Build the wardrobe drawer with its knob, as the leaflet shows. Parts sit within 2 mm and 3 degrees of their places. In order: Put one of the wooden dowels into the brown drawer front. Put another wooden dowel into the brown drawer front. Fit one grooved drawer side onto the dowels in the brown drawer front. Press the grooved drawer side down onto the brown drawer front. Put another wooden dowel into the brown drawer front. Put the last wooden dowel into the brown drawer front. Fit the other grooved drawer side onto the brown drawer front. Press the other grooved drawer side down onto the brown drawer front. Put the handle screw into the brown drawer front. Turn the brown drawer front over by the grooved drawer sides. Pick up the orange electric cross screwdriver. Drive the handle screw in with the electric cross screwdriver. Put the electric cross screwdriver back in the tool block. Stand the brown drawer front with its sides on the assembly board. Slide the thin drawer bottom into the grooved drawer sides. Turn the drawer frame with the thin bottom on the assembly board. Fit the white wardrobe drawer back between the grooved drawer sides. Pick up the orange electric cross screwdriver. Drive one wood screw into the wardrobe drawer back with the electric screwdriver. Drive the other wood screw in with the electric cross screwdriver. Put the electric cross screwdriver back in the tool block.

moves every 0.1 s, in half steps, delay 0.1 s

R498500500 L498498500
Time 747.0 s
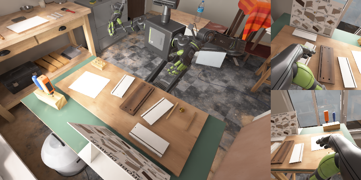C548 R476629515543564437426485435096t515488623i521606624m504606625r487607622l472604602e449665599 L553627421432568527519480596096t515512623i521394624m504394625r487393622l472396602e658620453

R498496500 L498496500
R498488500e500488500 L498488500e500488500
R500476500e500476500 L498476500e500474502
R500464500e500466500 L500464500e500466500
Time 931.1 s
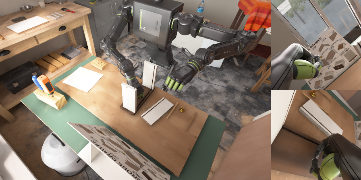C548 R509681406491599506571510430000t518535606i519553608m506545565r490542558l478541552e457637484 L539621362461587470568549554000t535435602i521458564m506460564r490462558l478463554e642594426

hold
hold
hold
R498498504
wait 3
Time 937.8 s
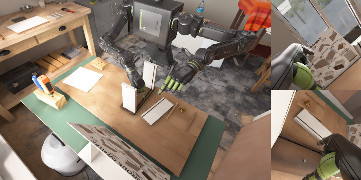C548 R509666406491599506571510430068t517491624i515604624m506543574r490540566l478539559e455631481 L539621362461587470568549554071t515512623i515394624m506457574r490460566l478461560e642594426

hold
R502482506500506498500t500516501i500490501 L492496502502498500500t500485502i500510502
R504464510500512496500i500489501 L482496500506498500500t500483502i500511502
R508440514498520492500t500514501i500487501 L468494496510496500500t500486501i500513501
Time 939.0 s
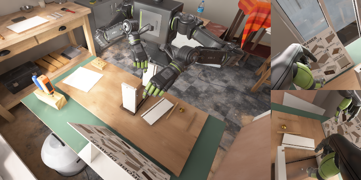C548 R515625414511599503530499405025t515519624i515574625m506544573r490540565l479539558e451619478 L517619356464593491564531570026t515482624i515426625m506457574r490460566l479461559e620602408

R514416524500532486500r500500501e492428488 L458492519516496498500t500496499i500505499r500500501
R514440524498532486500t500506499i500494499m500500498r500500498l500500499e490444496 L464490534516496498500t501480495i502519495m500500498r500500498l500500498
R514464524498532488500t500502500i500498500m500501500r500500499l500500501e494456498 L467492544518494500500t500495499i500505499m500501500r500500499l500501500
R514486522498532488500i500501500m500500501r500500501l500500501e492468502 L469492550518494500500t499504501i499493501
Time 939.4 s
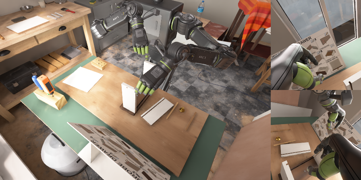C548 R519610419522598497503496400018t515523624i515569625m506543573r490540565l479539559e448602476 L507618363465593504561520577005t516468622i517440623m506456573r490460565l479461558e609603402

R514502522498532488500t500498501l500500501e492470504 L469494550516496498500r500500501l500500501
R514510524498532488500t500499500r500500501e492470504 L469494550516496498500
R514510524498532486500e494472502 L469494550516496498500i500498501
R514508524498532486500e504474498 L471494550518496498500
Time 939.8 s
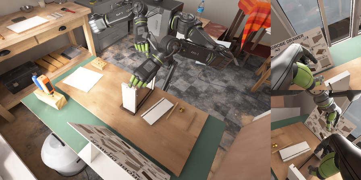C548 R522611423528595490481496402021t515522625i515572625m506543574r490540566l479539560e447597476 L502617372465593513558510581021t514478624i515428625m507457574r490460566l479461559e605602401

R516506524498532488500e510472494 L473494546516496500500
R516510524500532488500e510468494 L478504538512496500500
R514512522500532488500e512466494 L484512526508498498500
R512516520500528490500e512472494 L492520514
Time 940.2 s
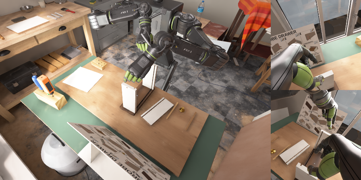C548 R526613427534592482457498410021t515522624i515572625m506543575r490540566l479539560e448591476 L496618381465591522556502583022t514479624i515427626m506457574r490460566l479461559e599602399

R510526516500522492500e508480496 L498526506502500500500
R506536512500512496500e508498496 L500526504
R502540508500504498500e502516498 L500526504
R500534504 L500518502
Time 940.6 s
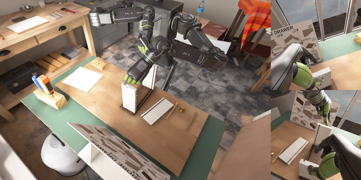C548 R528621430535591477445500417021t515522624i515572625m506543575r490540566l479539560e450588475 L496624382465591523556500583022t514479624i515427626m506457574r490460566l479461559e599605399

R498522502 L500512502
R500510504
R500502504
hold
